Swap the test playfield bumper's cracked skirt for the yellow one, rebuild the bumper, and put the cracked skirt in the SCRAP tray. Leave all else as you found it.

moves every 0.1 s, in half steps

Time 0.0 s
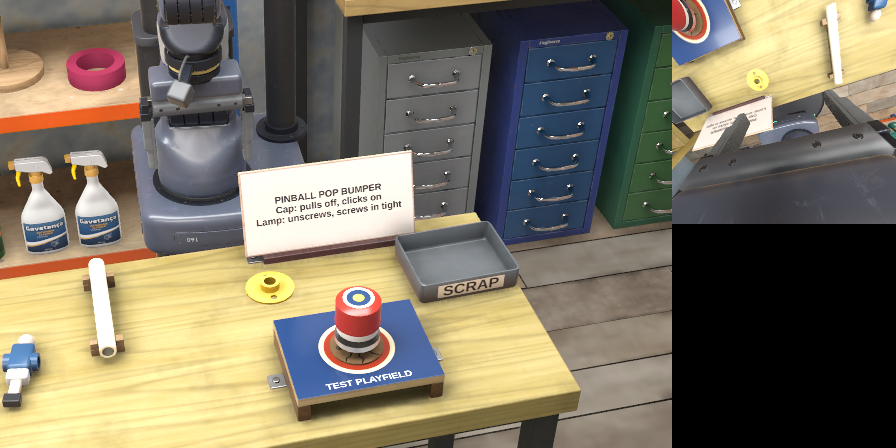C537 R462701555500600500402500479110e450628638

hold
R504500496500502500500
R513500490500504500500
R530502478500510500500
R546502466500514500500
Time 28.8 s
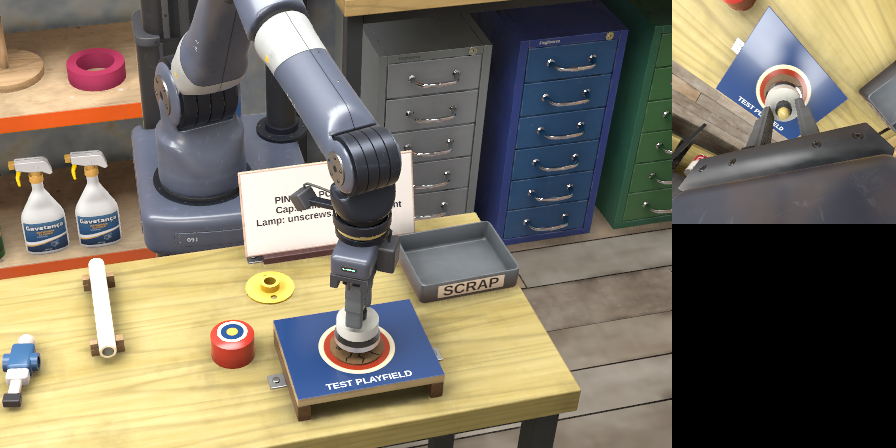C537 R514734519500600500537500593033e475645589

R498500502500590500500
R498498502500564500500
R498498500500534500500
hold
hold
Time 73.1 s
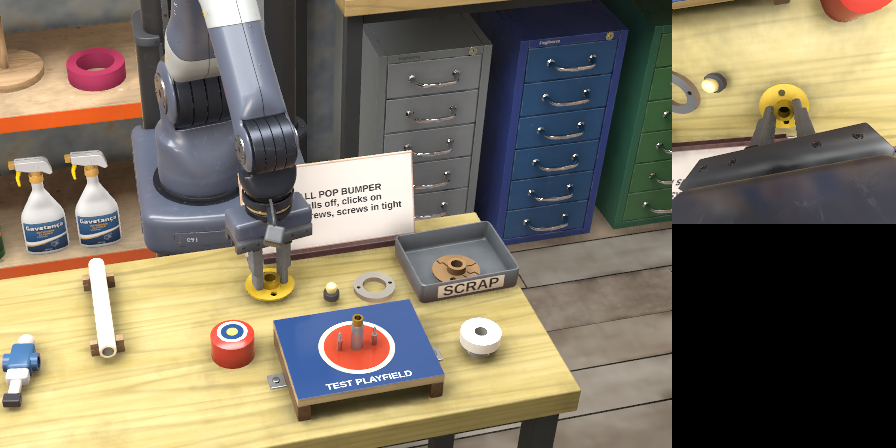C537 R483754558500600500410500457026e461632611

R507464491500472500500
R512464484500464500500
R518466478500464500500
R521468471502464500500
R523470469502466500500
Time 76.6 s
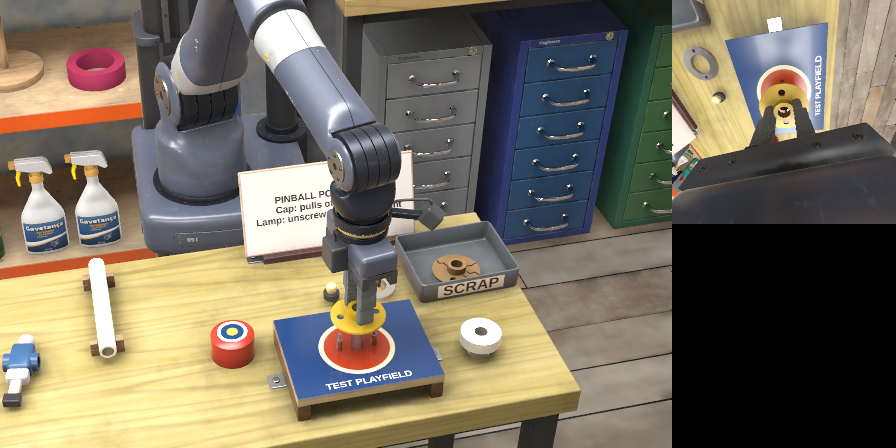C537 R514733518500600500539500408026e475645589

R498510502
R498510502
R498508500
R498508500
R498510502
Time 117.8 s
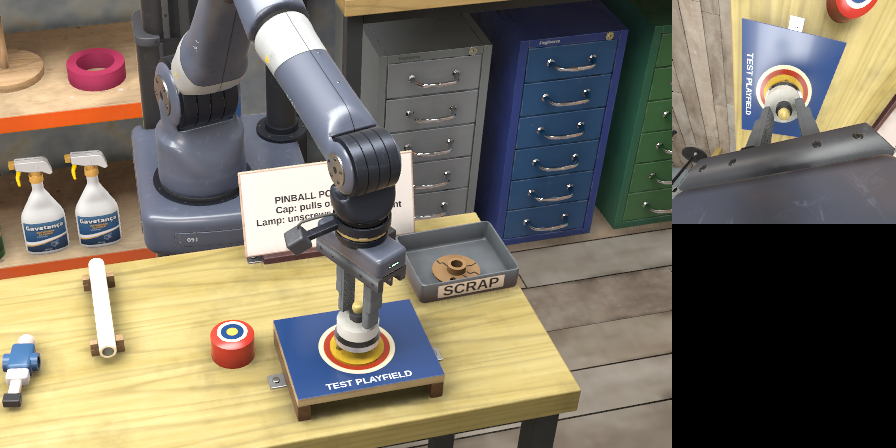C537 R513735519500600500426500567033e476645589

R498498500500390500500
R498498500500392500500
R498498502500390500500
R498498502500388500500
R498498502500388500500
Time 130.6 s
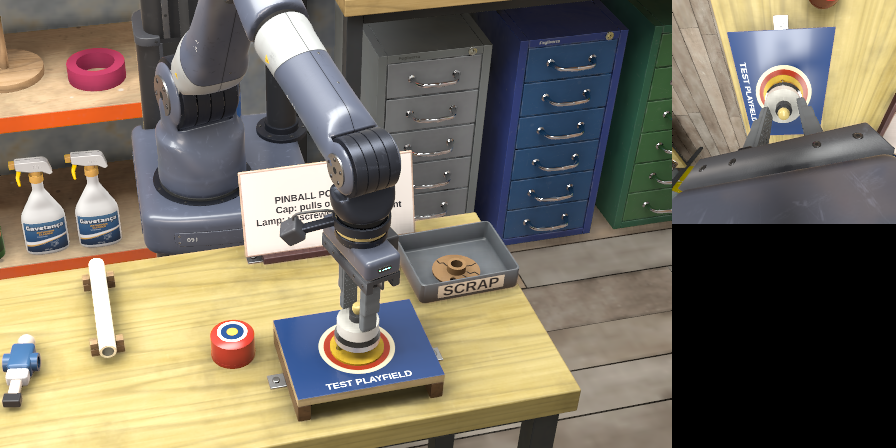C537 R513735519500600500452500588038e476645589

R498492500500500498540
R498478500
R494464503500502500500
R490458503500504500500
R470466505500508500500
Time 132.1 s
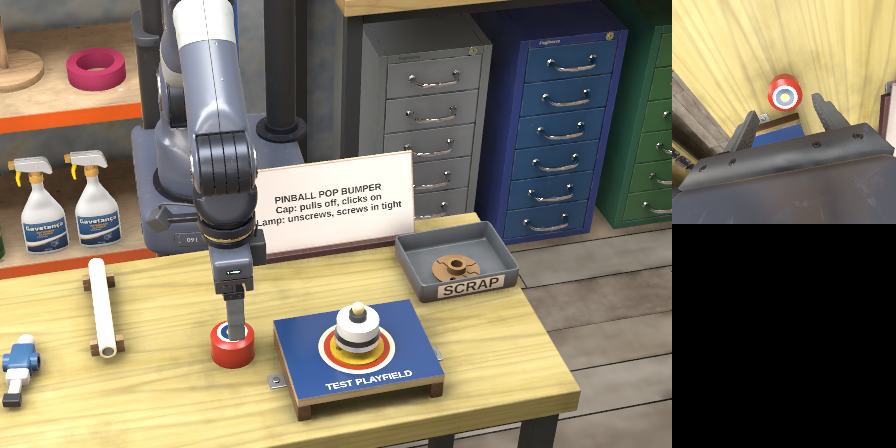C537 R473741524501600500482500598078e458637596

hold
R498500500
hold
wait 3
R500500500
hold
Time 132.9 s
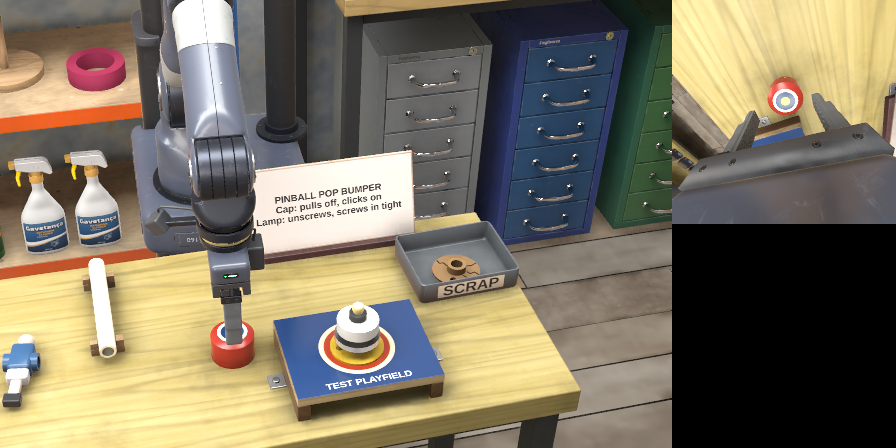C537 R472742524501600499483501599078e458638595

hold
hold
R500508502
R500520504502502502500
R498534502
R498544500500500500500
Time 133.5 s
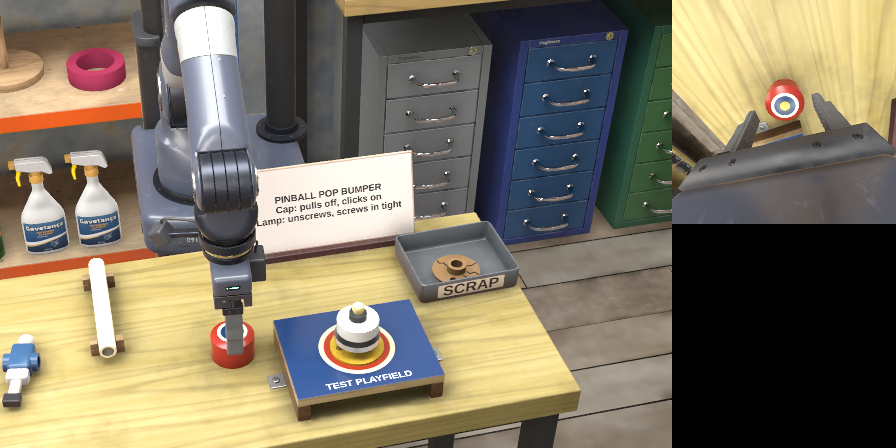C537 R472748524500600500484500599078e459639593

R498544502
R500536502
R500526500
R498518500
R498508502
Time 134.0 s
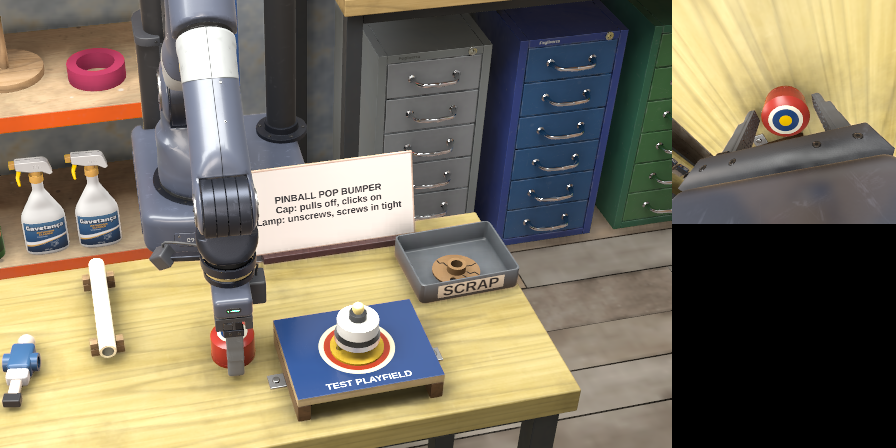C537 R472756525500600500483500599078e460642588

hold
hold
R500498500500500500460
R498498500500500500460
R498500502500500500460
R498500502500500500460
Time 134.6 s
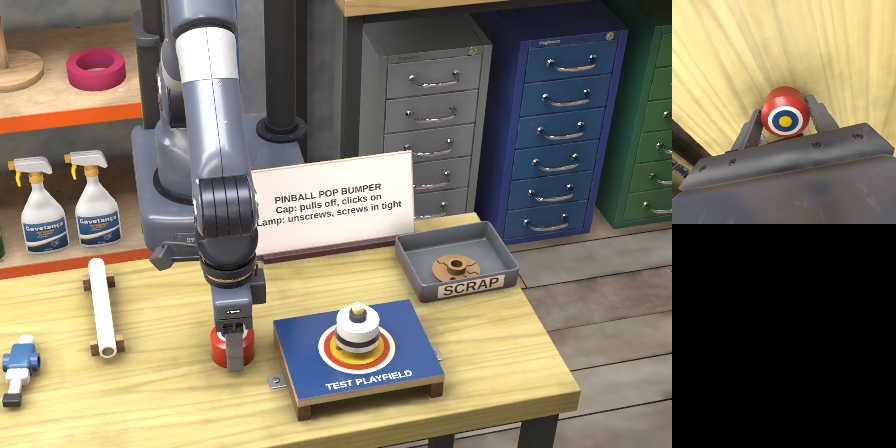C537 R472756525500600500483500599058e460642588

R500498502500500500460
R500498500500500500490
R500498500500500500490
R498500502500500500490
hold
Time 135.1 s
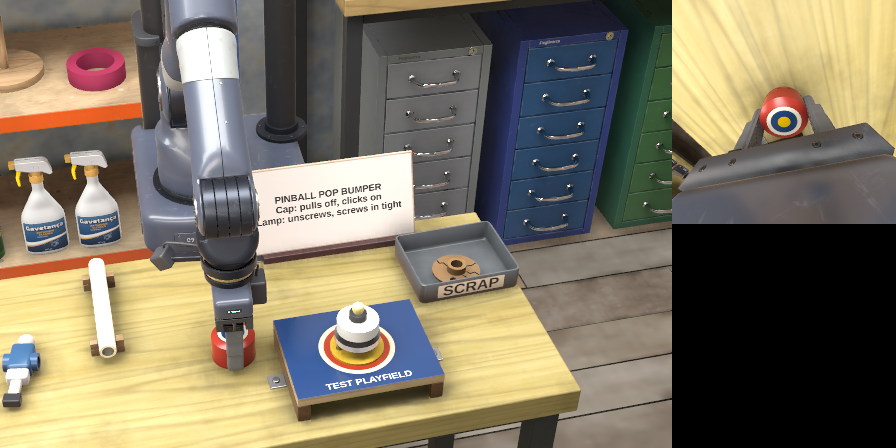C537 R473756525500600500483500599056e460642588

hold
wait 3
R500484500
R502466500
R512440499
R526420497
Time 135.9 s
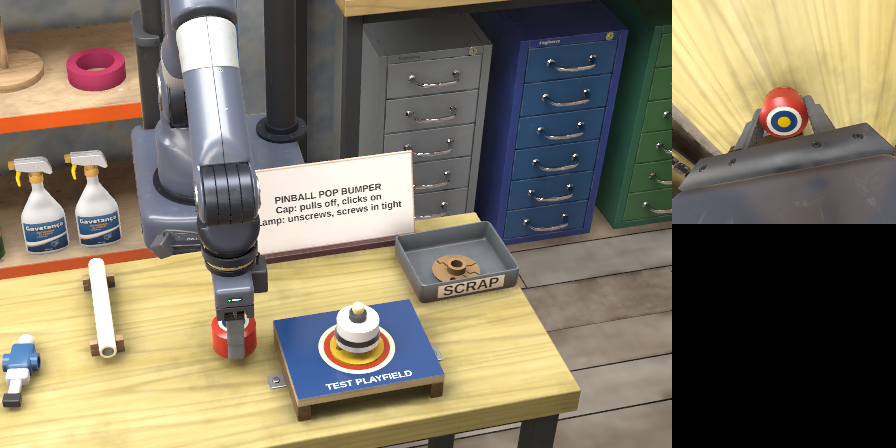C537 R474749524500600500484500599056e459640592

R546414495
R564420493
R579430489
R587442488
R593454485
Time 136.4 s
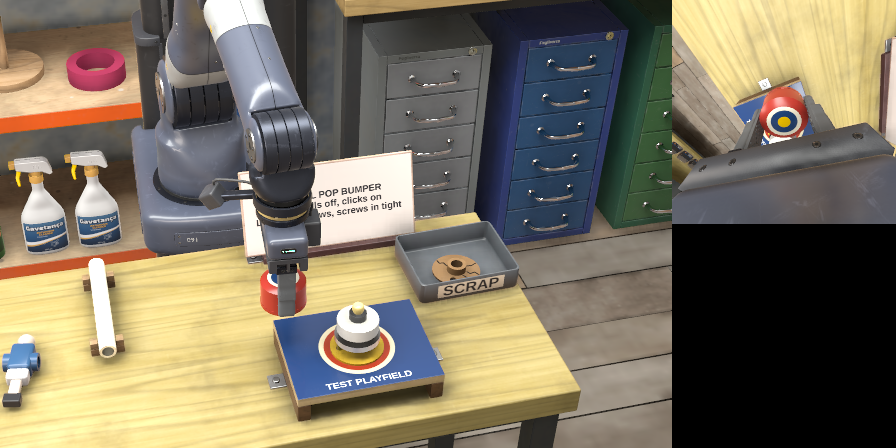C537 R492729522499600500484500599056e465638596

R595464485
R589482487
R571500490
R543522493
R516538498
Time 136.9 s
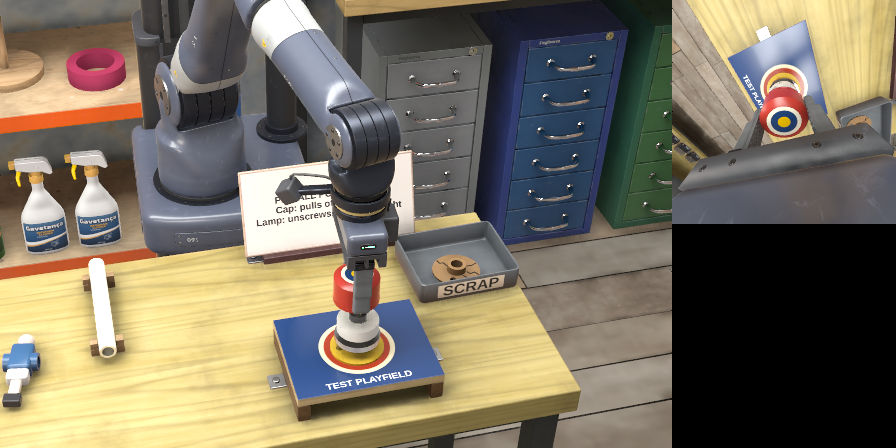C537 R513726518499600500484499599056e474644590

R502540500
R498528502
R496514502
hold
R498498500
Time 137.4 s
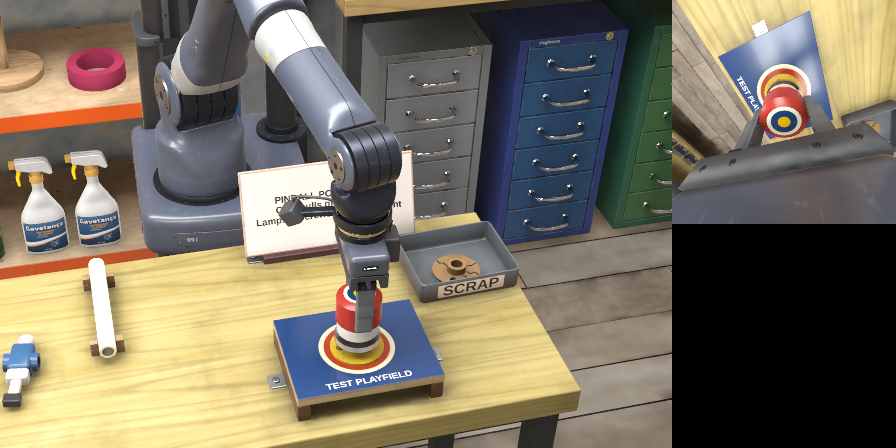C537 R514733518500600500484500599056e475645589

hold
hold
R498500502500496500500
R498504500500492500500
R498508500500482498500
R498508500500474498500
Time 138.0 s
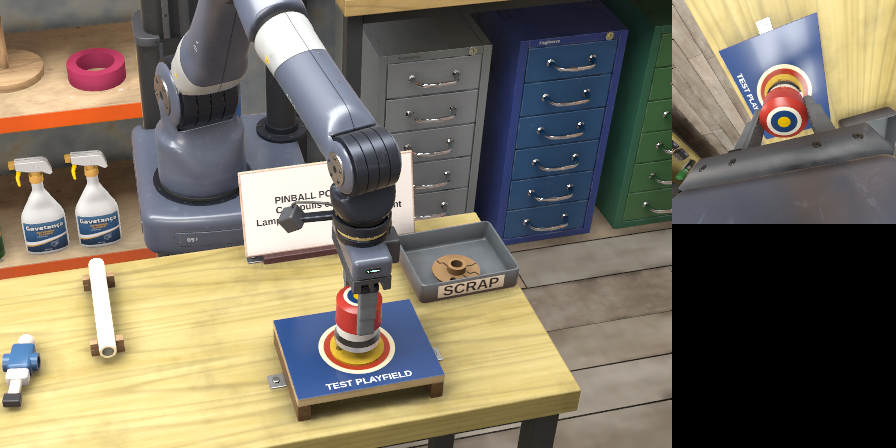C537 R514734518500600501474500597056e476645588

R498510502498472500500
R498514500498474500500
R498518500500482500500
R498520500
R498520500498496498500
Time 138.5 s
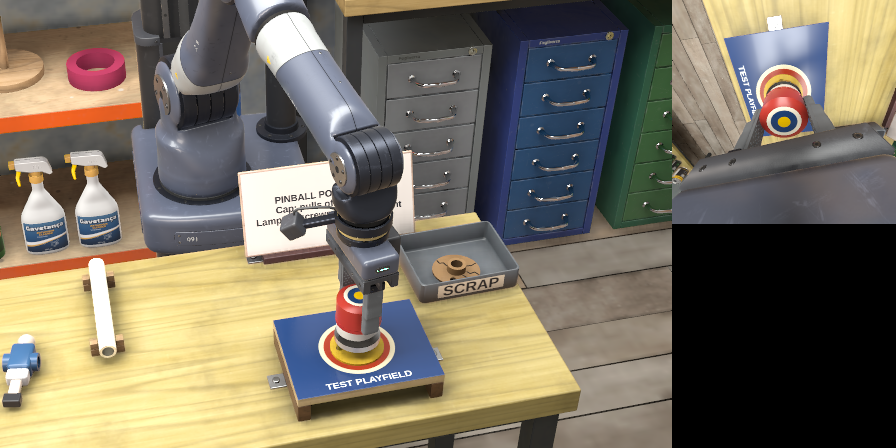C537 R514734518499600501459499591056e476645588

hold
hold
R498514498
R498506498
R498498498
R498492500
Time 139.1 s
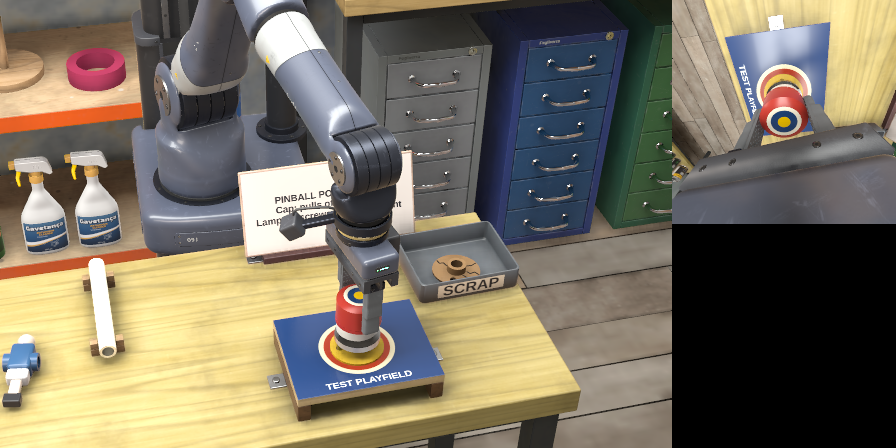C537 R514734518500600500458499591056e476645588

hold
R498494502
hold
hold
R498502500500498500500
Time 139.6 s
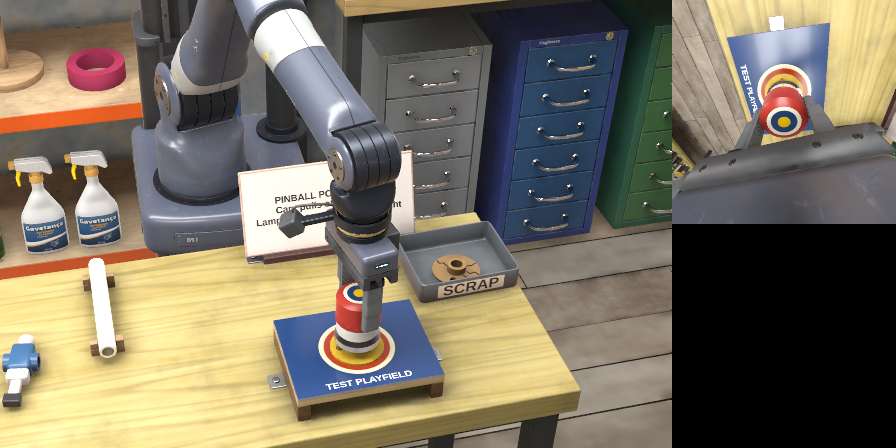C537 R514733518500600500458500591056e475645589

R498504502500492500500
R498506502500482500500
R498508502500474500500
R498510500500472500500
R498510500500474500500
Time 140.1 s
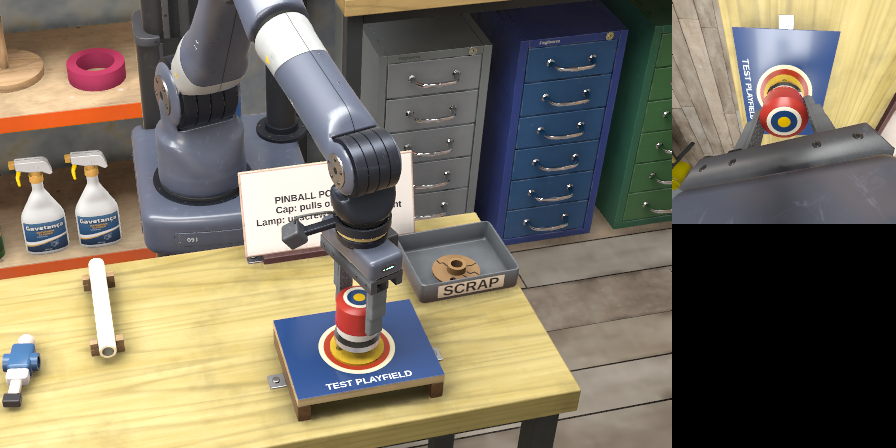C537 R514735518500600500443500582056e476645588

R498510502500482500500
R498514502
hold
hold
R498518500
R498522500
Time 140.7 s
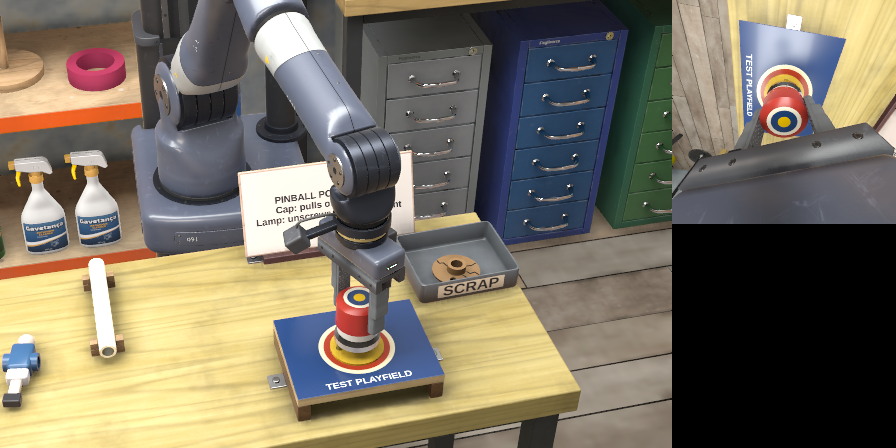C537 R514735518500600500437500577056e476645588

R498526500
R498528500
R498532500500500500500
R498536500
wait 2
R498530500
R498524500
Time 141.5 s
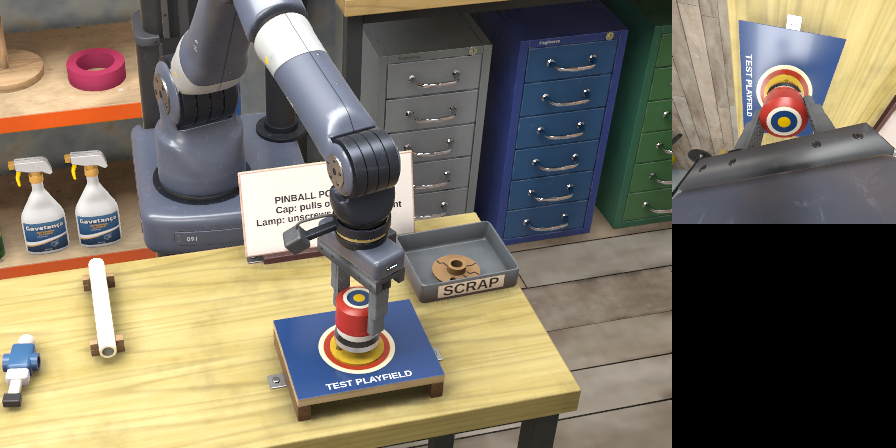C537 R514735518500600500436500577056e476645588

R498516500
R498506500
R498500500
R498496500
R498494500
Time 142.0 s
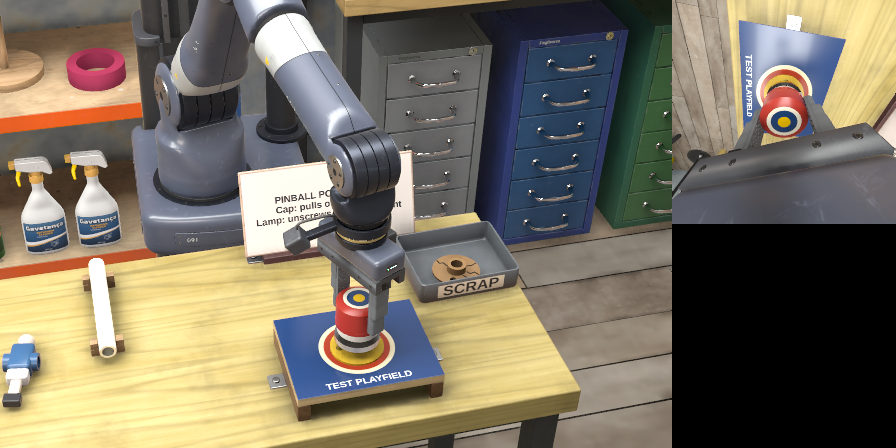C537 R513735518500600500436500577056e476645588

hold
hold
R498498502
R498500502500500500520
hold
hold
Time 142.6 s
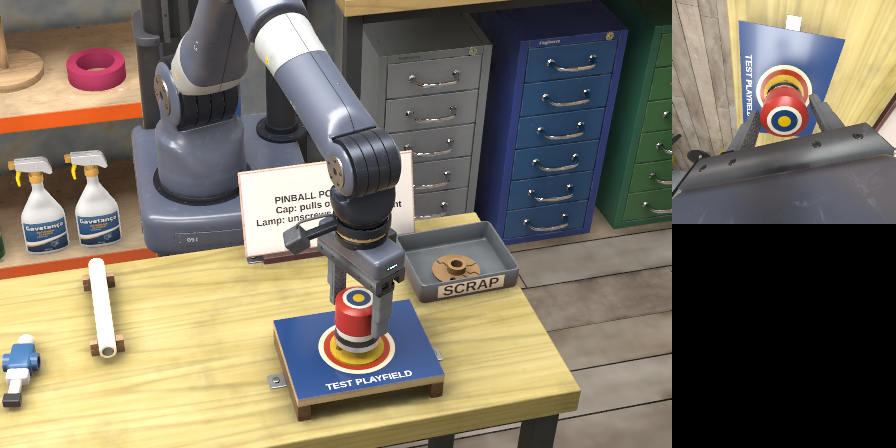C537 R513735518500600500436500577075e476645588

hold
hold
R498492500
R498478500
R498458502
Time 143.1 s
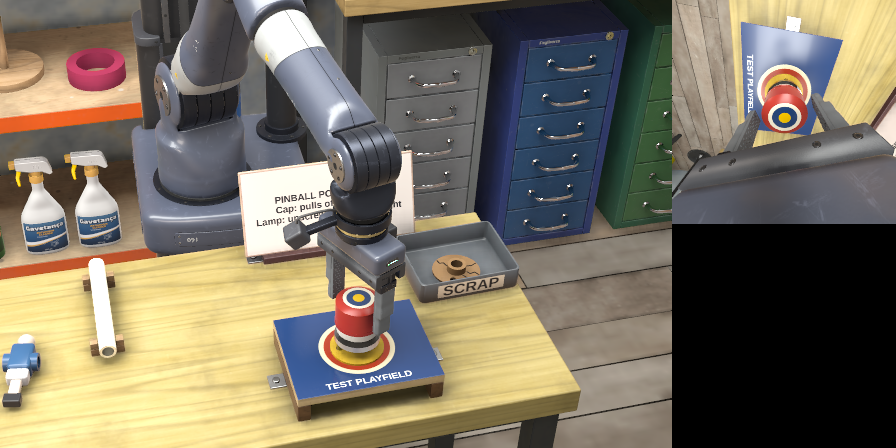C537 R513732518500600500436500577076e475645589

R498444502
R498432502
R498428502
R498430502
R498438502
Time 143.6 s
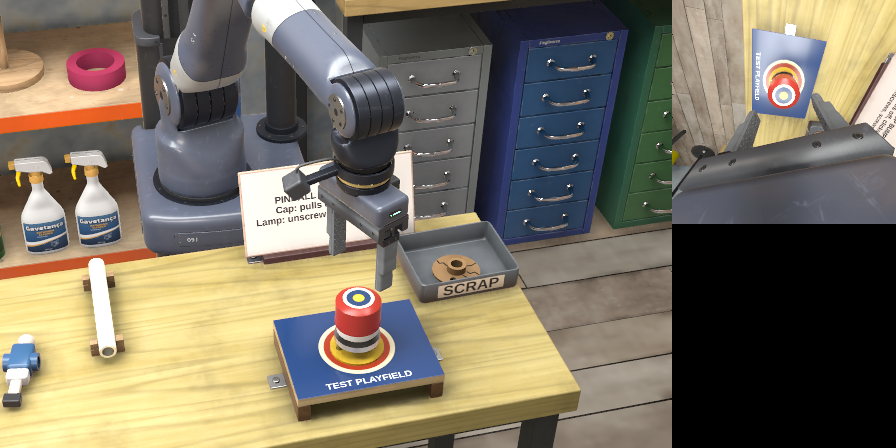C537 R514714518500600500436500577076e474642592

R498454500
R498472500
R498486502
hold
hold
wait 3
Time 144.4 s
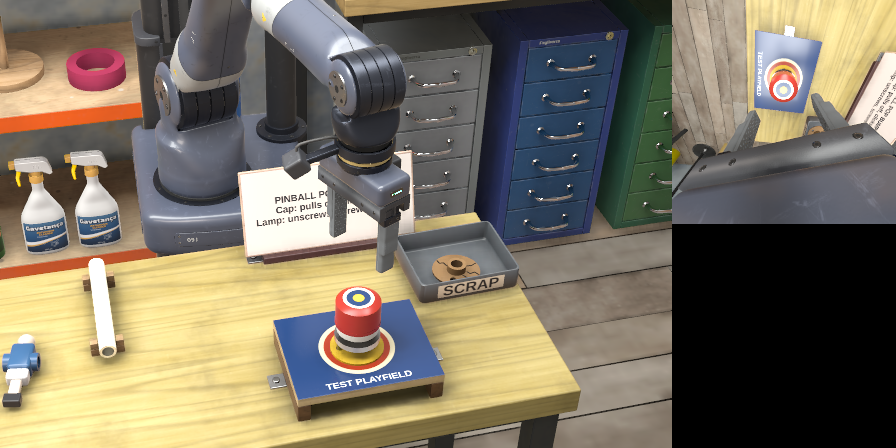C537 R514708518500600500436500577076e473642593

R496500500
hold
hold
hold
hold
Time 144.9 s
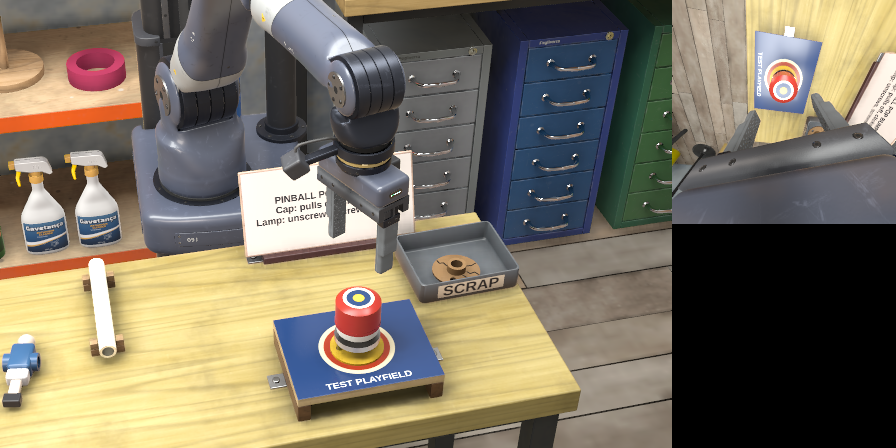C537 R513708518500600500436500577076e473642593

hold
hold
hold
hold
hold
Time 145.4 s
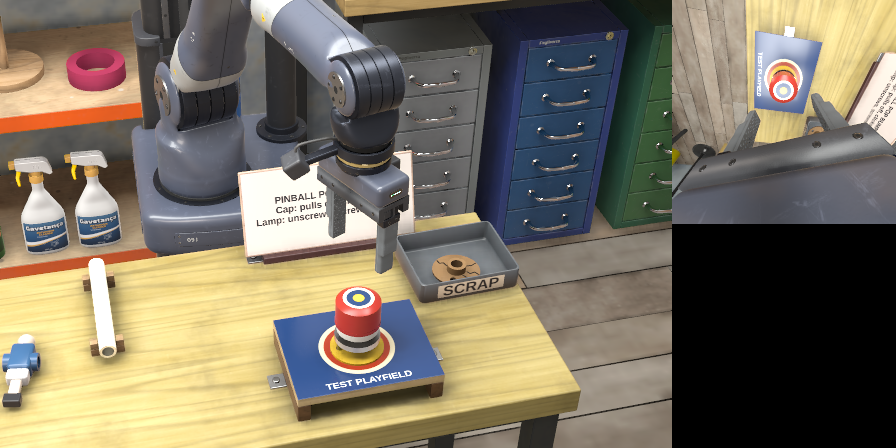C537 R513708518500600500436500577076e473642593

done
